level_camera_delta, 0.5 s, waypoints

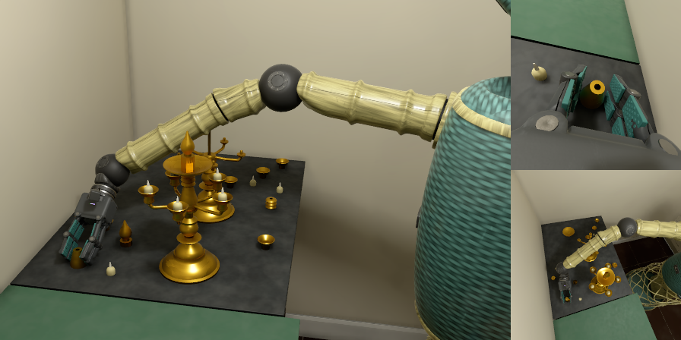R -394 741 1114, -21 58 -79, -97 0 26, 41. Camera 772, 1 42 91, 100 -3 0

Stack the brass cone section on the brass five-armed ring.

R571369562500562499489
